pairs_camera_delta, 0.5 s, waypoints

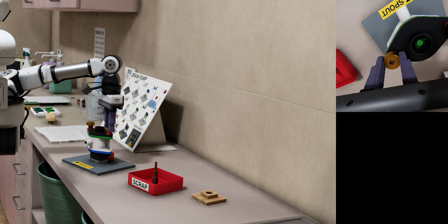R -206 55 1733, -6 98 17, -48 -18 86, 26. Base. Camera 1434, 6 -98 -18

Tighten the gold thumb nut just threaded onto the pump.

position x=-1 y=+0 z=+1 rotation rx=-0.5 ry=+16.4 rz=+2.2 grip=+11
